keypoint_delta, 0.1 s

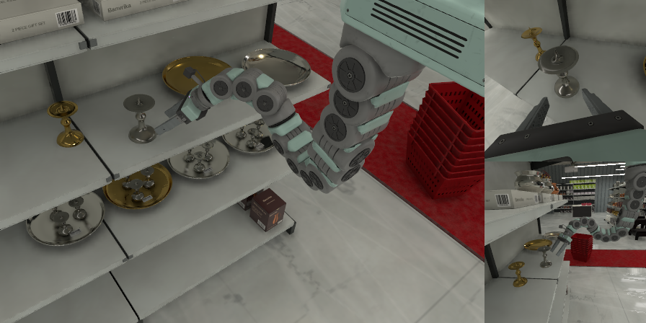R -169 806 1010, -71 69 15, 21 1 98, 77. Base. Camera 882, 5 69 73, 100 -8 0

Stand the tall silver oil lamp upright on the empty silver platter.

R497500501499500505502499505 B500500500
